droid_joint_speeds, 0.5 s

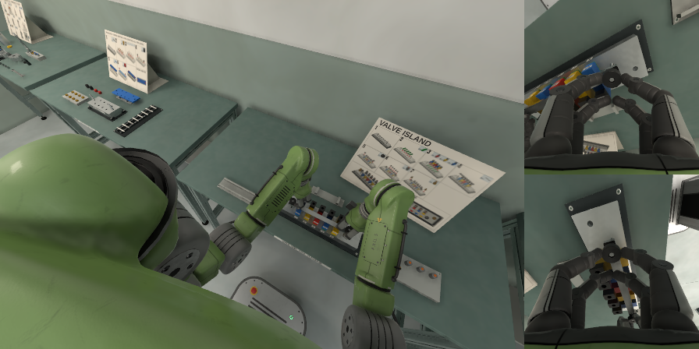R joints -12 -17 56 75 128 145 -30, 459 -95 100, 2 10 -99, -97 24 0, 23, tips 18 -19 147, 18 20 147, -18 9 143, -18 -6 142. L joints -12 -19 58 75 130 138 23, 470 105 100, 9 -5 -99, 47 89 0, 23, tips 18 19 147, 18 -20 147, -18 -7 143, -18 9 143. Torso joints 791. Base. Camera 95 37 777, 49 30 -82, 52 -86 0

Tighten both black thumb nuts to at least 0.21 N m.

[-0.03, 0.19, -0.43, 0.37, -0.22, 0.04, 1.98, 0.94, 0.000, -0.002, 0.000, 0.000, 0.002, 0.000, 0.000, 0.002, 0.001, 0.000, 0.000, 0.000, 0.03, -0.14, 0.38, -0.39, 0.12, 0.03, -2.04, 0.94, 0.000, -0.011, -0.002, 0.000, 0.014, -0.004, 0.000, 0.012, -0.006, 0.000, -0.012, -0.004, 0.000, 0.000, 0.000, 0.000]
